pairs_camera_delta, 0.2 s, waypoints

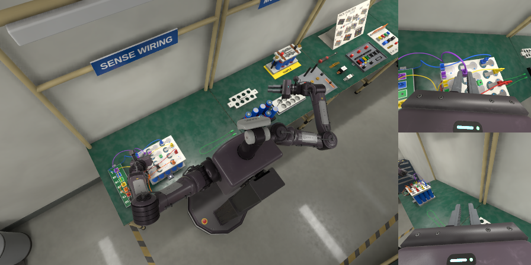R 436 -269 1467, -93 -8 35, 23 -88 42, 18. L -312 132 1382, 0 -33 95, 96 -28 -9, 11. Base. Camera 1560, 7 -42 -91

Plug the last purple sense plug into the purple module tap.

R: position x=+0 y=+0 z=+0 | L: position x=+3 y=+1 z=-3 rotation rx=+1.2 ry=-6.4 rz=+10.4 grip=-11 | base forward=+0 left=+0 turn_left=+0.0
